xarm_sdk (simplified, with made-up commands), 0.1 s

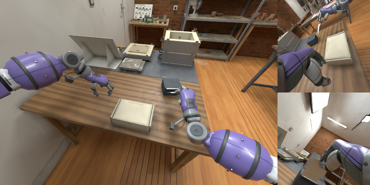R 600 -90 914, 85 17 -50, 49 10 86, 0, tips 15 40 123, 24 50 125, 6 52 125, -10 42 56. L 523 305 889, -3 6 -100, -48 88 7, 47, tips 15 -16 124, 24 -78 125, 6 -78 125, -10 -40 66. Base. Head 14 45. Camera 168 18 1308, 69 17 -71, 23 -97 0
right.set_servo_cartesian([600.0, -90.2, 914.3, 120.2, -0.3, 101.5])
right.set_gripper_position(0)
right.move_thumb(15.1, 39.9, 123.3)
right.move_index(24.2, 49.7, 125.4)
right.move_middle(5.6, 51.9, 124.7)
right.move_ring(-9.8, 42.4, 55.7)
left.set_servo_cartesian([523.0, 304.7, 888.7, 176.0, 0.0, -151.5])
left.set_gripper_position(417)
left.move_thumb(15.0, -15.7, 124.2)
left.move_index(23.6, -78.0, 125.1)
left.move_middle(6.2, -77.6, 125.3)
left.move_ring(-10.0, -40.2, 66.0)
base.move(0.0, 0.0, 0.0)
head.move(13.5, 44.9)

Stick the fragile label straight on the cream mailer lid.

right.set_servo_cartesian([566.4, -38.6, 917.0, 119.7, -1.4, 98.8])
right.move_thumb(16.9, 51.0, 119.1)
right.move_index(21.7, 43.4, 122.3)
right.move_middle(5.3, 46.1, 121.8)
right.move_ring(-9.8, 42.4, 55.6)
left.set_servo_cartesian([523.3, 305.3, 888.5, 176.0, 0.0, -151.5])
left.set_gripper_position(420)
left.move_thumb(15.1, -15.9, 124.3)
left.move_index(23.6, -77.9, 125.7)
left.move_middle(6.3, -77.5, 125.3)
left.move_ring(-10.0, -40.2, 65.4)
